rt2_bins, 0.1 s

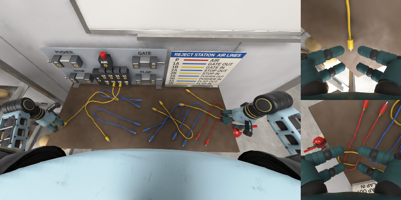R 288 -385 131, 0 0 -100, 29 96 0, 20, tips 19 -18 109, 19 18 109, -19 18 109, -19 -18 109. L 290 526 46, 0 0 -100, -62 -79 0, 20, tips 19 18 109, 19 -18 109, -19 -18 109, -19 18 109. Base. Head 1 62. Camera 116 2 675, 47 1 -88, 2 -100 0

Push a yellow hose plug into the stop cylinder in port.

0 128 128 128 128 128 128 208 128 128 128 128 128 128 128 128 128 128 128 128 128 128 128 128 128 128 209 128 128 128 128 128 128 128 128 128 128 128 128 128 128 128 128 128
